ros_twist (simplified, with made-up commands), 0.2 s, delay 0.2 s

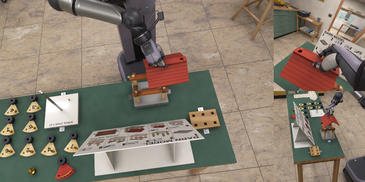R 532 -33 270, 9 49 -87, 99 -16 1, 7, tips 12 25 104, 13 53 105, 5 37 52, -8 36 47. Base. Camera 946 -204 958, -44 5 -90, 29 95 -9

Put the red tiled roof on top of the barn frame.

twist: {linear: {x: -0.012, y: -0.047, z: -0.086}, angular: {x: -0.02, y: 0.04, z: -0.02}}
gripper: {position: 0.000}
thumb: {thumb_x: 0.000, thumb_y: 0.000, thumb_z: 0.000}
index: {index_x: 0.000, index_y: 0.000, index_z: 0.000}
middle: {middle_x: 0.000, middle_y: 0.000, middle_z: 0.000}
ring: {ring_x: 0.000, ring_y: 0.000, ring_z: 0.000}
cmd_vel: {linear: {x: 0.000, y: 0.000}, angular: {z: 0.00}}
